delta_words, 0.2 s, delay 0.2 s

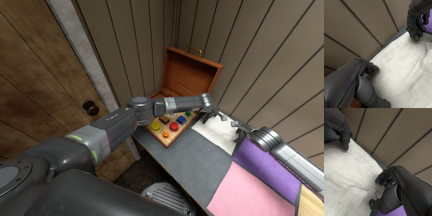R 412 580 297, -5 100 7, 59 -3 81, 45, tips 15 18 124, 21 77 125, 4 79 125, -12 79 122, -27 81 109. L 295 581 422, 1 100 1, -81 1 -58, 86, tips 15 4 124, 21 -95 127, 4 -98 125, -13 -99 121, -27 -97 106. Base. Head 18 48. Camera 1429, 0 75 66, 100 1 0

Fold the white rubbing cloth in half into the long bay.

R left 1 down 2 near 3 tipaway 1 cw 1 tipleft 1 open 3t500498500i500502500m500500500r500500500l500500500 L down 2 near 1 ccw 4 close 10t500488501i500496499m500503500r500500500l499497499 B500500500
